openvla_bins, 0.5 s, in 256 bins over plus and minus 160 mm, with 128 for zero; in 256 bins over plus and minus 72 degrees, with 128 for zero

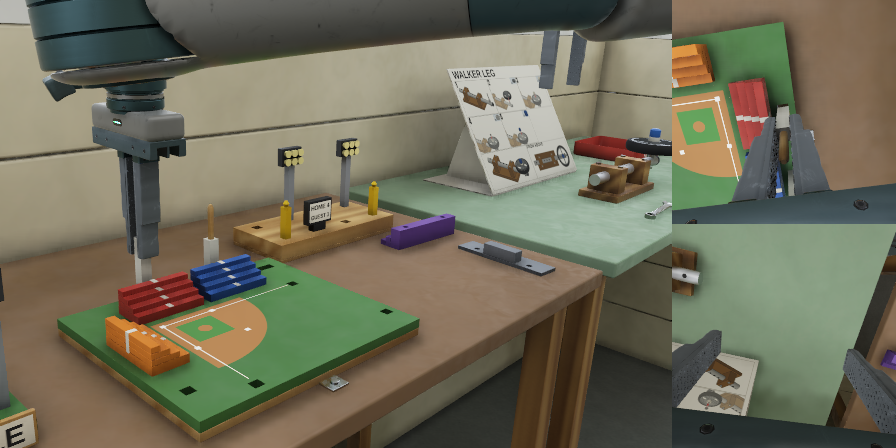R 434 -277 1297, -4 96 29, -63 20 -75, 128. L -235 26 817, -4 95 30, -72 -23 65, 13. Base. Camera 367, 4 -95 -29

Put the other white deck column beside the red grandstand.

128 128 128 128 128 128 255 129 136 130 128 128 128 0 128 128 128
